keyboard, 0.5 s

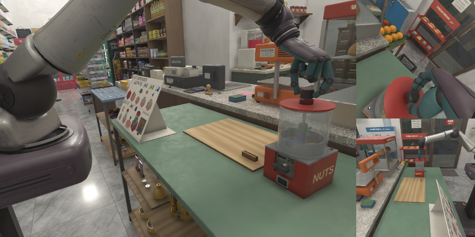R 328 123 535, 0 100 0, 64 0 -76, 31, tips 13 23 124, 23 69 125, 6 69 125, -10 41 57, -22 41 52. Base. Camera 391, -2 31 95, 100 7 0

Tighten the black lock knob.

> a1 w1 q50 x5 thumb 2 4 1 index 0 -2 1 middle 0 -3 0 ring 0 -2 8 little 1 -2 7
